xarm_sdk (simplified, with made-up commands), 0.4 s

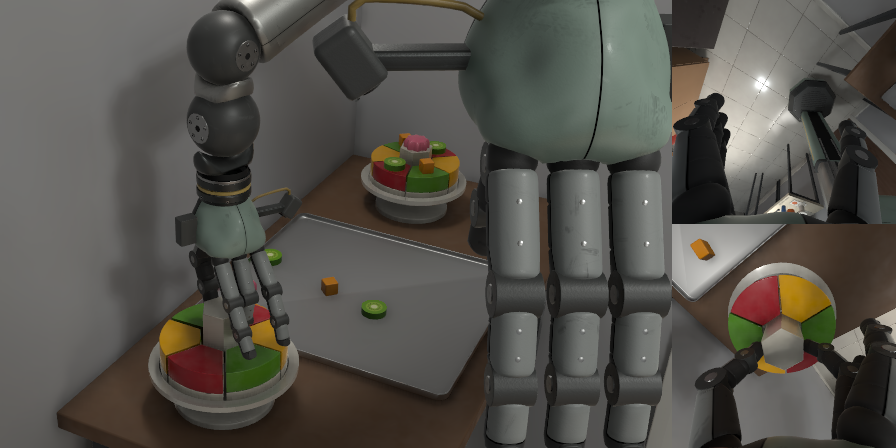R 592 -221 130, 1 2 -100, -55 84 2, 42, tips 0 -31 145, 23 88 139, 0 28 146, -23 90 139. L 430 358 515, 0 0 -100, 0 -100 0, 126, tips 0 76 145, 23 -74 147, 0 -74 147, -23 -74 147. Base. Camera 542 699 741, -7 -88 -47, -100 6 4
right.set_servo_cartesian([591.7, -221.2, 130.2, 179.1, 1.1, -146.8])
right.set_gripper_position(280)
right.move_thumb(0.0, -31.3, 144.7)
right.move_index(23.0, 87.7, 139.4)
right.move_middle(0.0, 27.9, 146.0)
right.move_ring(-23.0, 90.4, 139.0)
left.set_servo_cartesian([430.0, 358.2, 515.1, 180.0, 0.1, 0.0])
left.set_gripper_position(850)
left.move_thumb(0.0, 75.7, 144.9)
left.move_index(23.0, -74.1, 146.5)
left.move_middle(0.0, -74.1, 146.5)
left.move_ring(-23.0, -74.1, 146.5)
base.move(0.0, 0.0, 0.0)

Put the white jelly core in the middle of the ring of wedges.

right.set_servo_cartesian([592.8, -220.9, 114.2, 179.2, 1.2, -146.8])
right.set_gripper_position(182)
right.move_thumb(0.0, -28.1, 144.0)
right.move_index(23.0, 88.6, 139.2)
right.move_middle(0.0, 22.9, 144.7)
right.move_ring(-23.0, 93.6, 136.3)
left.set_servo_cartesian([430.4, 358.7, 514.8, 180.0, 0.1, 0.0])
base.move(0.0, -0.1, 0.0)
